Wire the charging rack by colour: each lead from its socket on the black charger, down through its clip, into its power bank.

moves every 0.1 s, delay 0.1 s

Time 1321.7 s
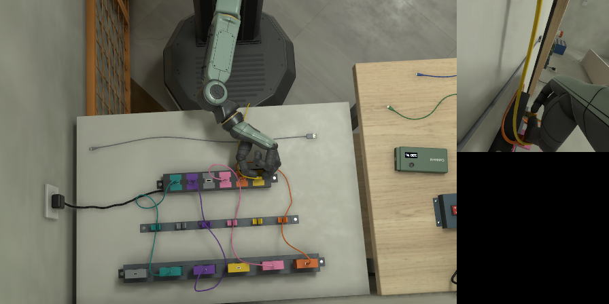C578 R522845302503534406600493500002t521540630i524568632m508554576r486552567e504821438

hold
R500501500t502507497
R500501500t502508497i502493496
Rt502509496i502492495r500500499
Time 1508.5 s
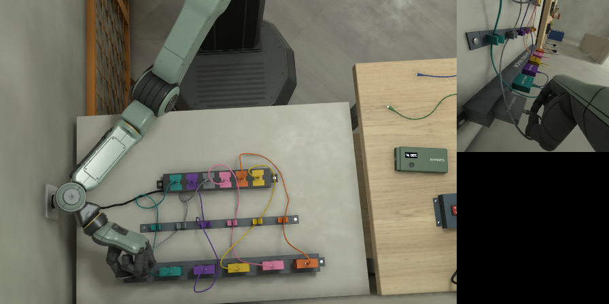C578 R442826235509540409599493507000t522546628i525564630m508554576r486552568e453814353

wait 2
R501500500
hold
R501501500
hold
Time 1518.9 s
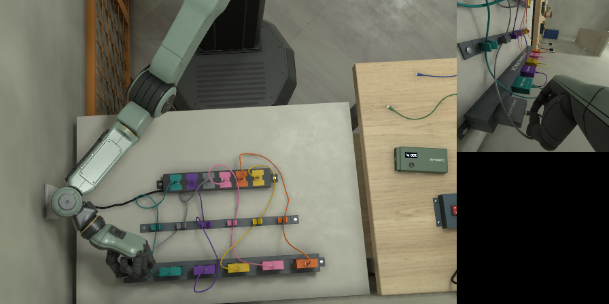C578 R442828235512549414599486506000t521548627i525564631m508554576r486552568e452809350

R498506499501501498500
R498507499501501498500
hold
R498507498500501499500
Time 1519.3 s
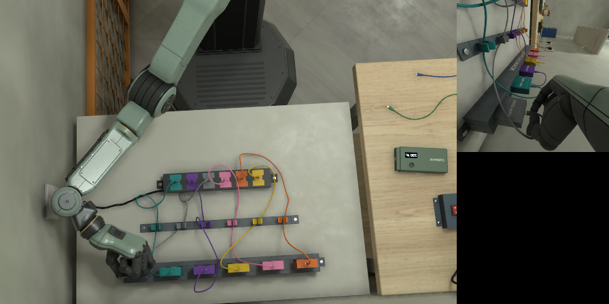C578 R442828235512550414599484504000t520548627i525564631m508554576r486552568e452809350

hold
R498507499
hold
hold
R498507499501501499500
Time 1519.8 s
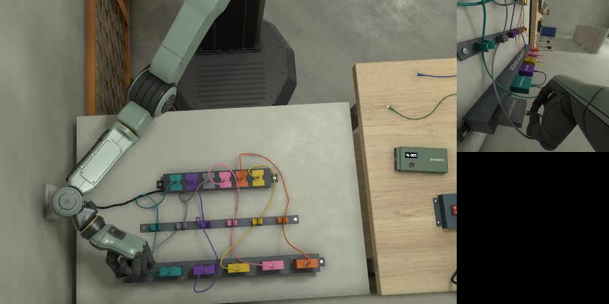C578 R442828235512550414598483504000t520548627i525564631m508554576r486552568e452809350

R498507499501502498500
R498507500500502498500
R498507500500502498500
R498507499500502497500
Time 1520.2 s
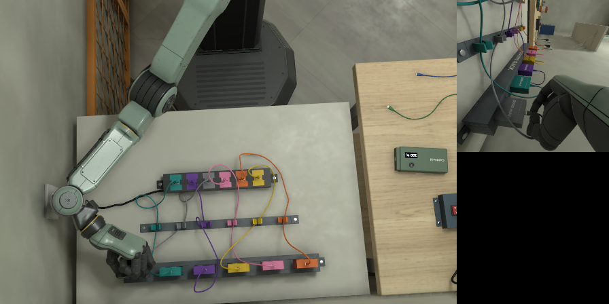C578 R442828235511550414598480501000t520548627i525564631m508554576r486552568e452811351

R498507499500502497500
R498507499500502497500
R498507499500502498500
R498507499500502498500
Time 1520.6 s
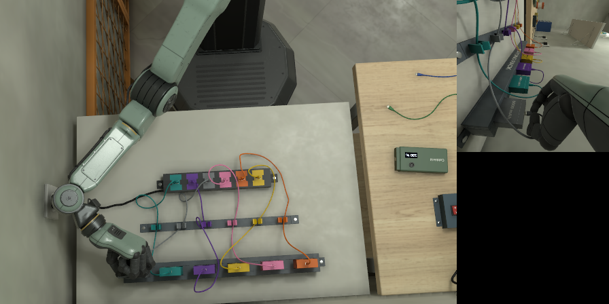C578 R441828235510549414597476498000t520548627i525564631m508554576r486552568e453813352

hold
R498506499500501499500
hold
R499506500
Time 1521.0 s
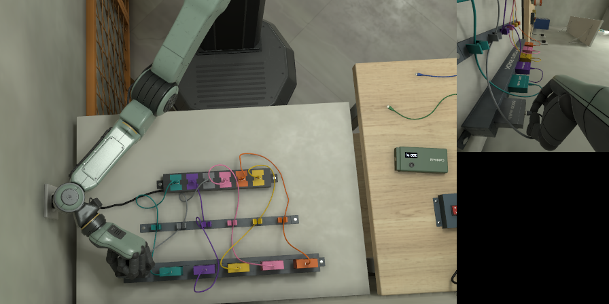C578 R441828235510549413597474496000t520548627i525564631m508554576r486552568e453814353

hold
R499506499
hold
hold
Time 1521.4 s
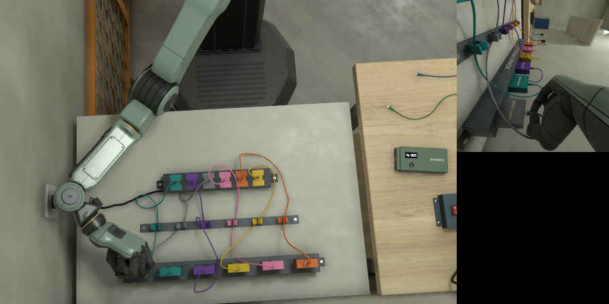C578 R441828235510549413597474496000t520548627i525564631m508554576r486552568e453814353

R499506499501500500500
R499506499502500499500
R499506499503501499500
hold
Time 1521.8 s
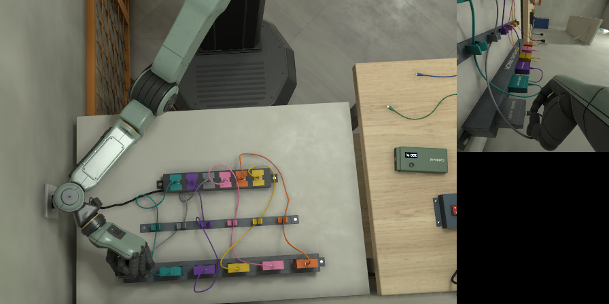C578 R441828235510551415596473495000t520548627i525564631m508554576r486552568e453813352

R499507498503501500500
R499507498503501500500
R499507499503501499500
R499507499503501499500
